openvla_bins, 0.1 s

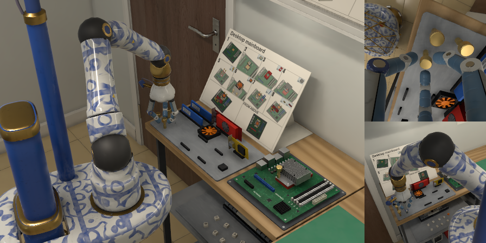R -65 -12 2046, 4 82 58, 91 -27 32, 27, tips 0 -22 147, 19 11 146, -19 11 146. Base. Camera 1212, -4 -82 -57

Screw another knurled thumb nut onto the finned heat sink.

128 128 128 128 128 128 40 128 130 128 126 127 128 130 127 128 128 128 128
